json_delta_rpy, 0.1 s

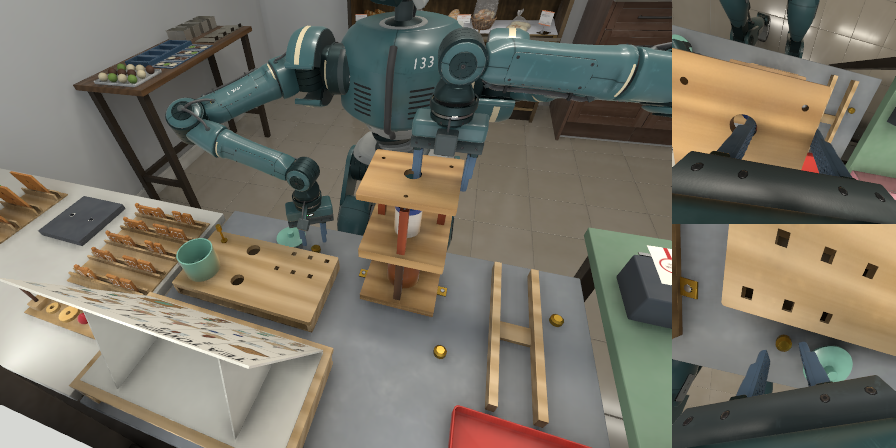R 293 -159 768, 0 0 -100, 49 -87 0, 41. L 328 134 1037, 0 0 -100, 1 100 0, 72. Base. Camera 851 144 1418, -66 -28 -69, -32 94 -7

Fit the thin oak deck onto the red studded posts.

{"left": {"position": {"x": 0.9, "y": 0.4, "z": -4.8}, "grip": 0.55}}
